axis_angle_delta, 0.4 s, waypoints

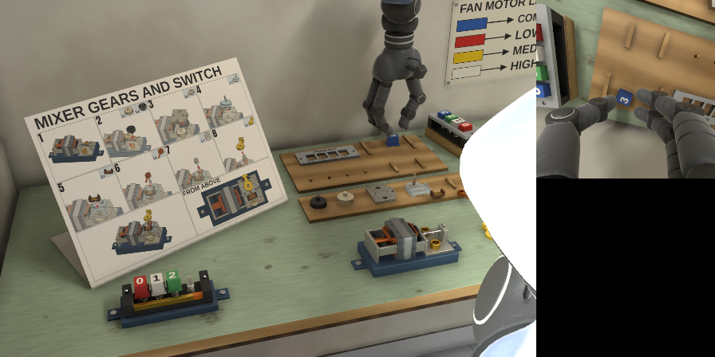R 328 -951 67, -1 0 -100, 74 67 -1, 26, tips 0 -25 177, 15 24 178, -15 24 178. Base. Camera 184 333 662, 29 -82 -50, -95 -31 -5

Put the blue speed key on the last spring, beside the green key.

position: -0.1 0.0 -3.1; rotation: 0.03 0.06 -1.00 1.0; gripper: 2.7; index: 0.0 0.0 0.0; middle: 0.0 0.0 0.0
base: 0.0 0.0 0.0
